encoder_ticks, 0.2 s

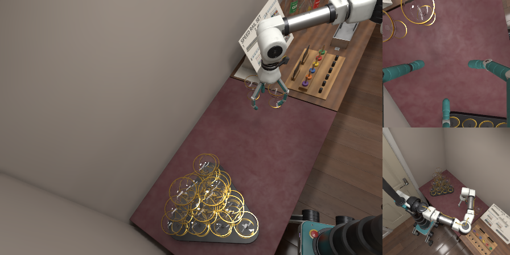R joints 82 89 -87 107 -92 85 90, 389 -447 231, 0 1 -100, -32 95 1, 94, tips 0 -53 200, 46 27 200, -46 27 200. Torso joints 413. Base. Camera 388 194 1069, 29 -47 -83, -95 -23 -20
2986,3061,1058,3270,1004,3013,3071,94,0,-53,200,46,27,200,-46,27,200,413,0,0,2048

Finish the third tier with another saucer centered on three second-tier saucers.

2945,3113,1038,3212,1002,2953,3002,95,0,-53,200,46,27,200,-47,27,200,413,0,0,2048
